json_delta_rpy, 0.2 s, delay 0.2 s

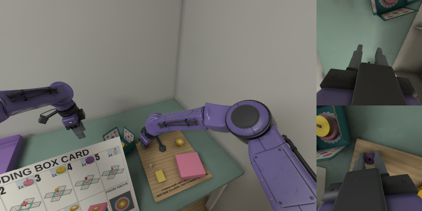R 616 -18 31, 28 23 -93, 64 -77 0, 27. L 629 266 148, 2 -6 -100, -97 -24 0, 35. Base. Camera 136 -13 640, 79 -12 -61, -15 -99 0

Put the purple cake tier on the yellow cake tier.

{"right": {"position": {"x": 0.8, "y": 11.8, "z": 40.6}, "rotation": {"roll": 0.0, "pitch": -0.1, "yaw": 6.4}, "grip": 0.19}}
